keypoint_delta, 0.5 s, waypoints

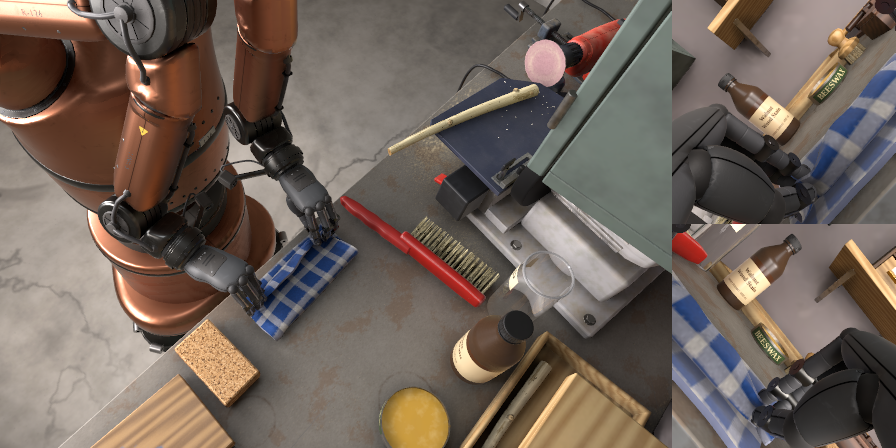R -71 720 259, 49 82 -30, 70 -57 -43, 0, tips 13 27 104, 18 39 105, 3 38 105, -11 39 102. L 17 720 363, 35 82 -46, -51 57 64, 0, tips 13 -26 104, 18 -40 105, 4 -39 106, -11 -39 102. Camera 1630, 5 88 47, 100 -6 0

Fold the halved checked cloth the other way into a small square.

R493492507478518514522481487t500490500i500522500m500523500r500523500 L493491507484518520516482480t500509501i500478501m499478500r500477500
